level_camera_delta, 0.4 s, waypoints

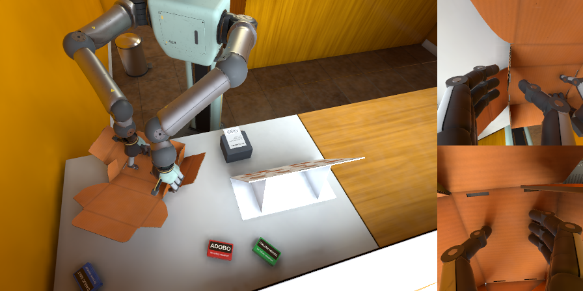R -316 913 543, 0 100 1, 29 -1 96, 60, tips 0 -40 145, 23 38 147, 0 38 147, -23 38 147. L -167 825 396, -11 99 9, -93 -14 35, 30, tips 0 23 144, 23 -26 146, 0 -25 146, -23 -24 146. Base. Camera 1713, 3 82 57, 100 -4 0

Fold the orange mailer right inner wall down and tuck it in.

R500514501499499500502t500498501i500499500m500499501r500501501 L499503497499500500506t500505501i500499500m500500501r500500501 B500500500
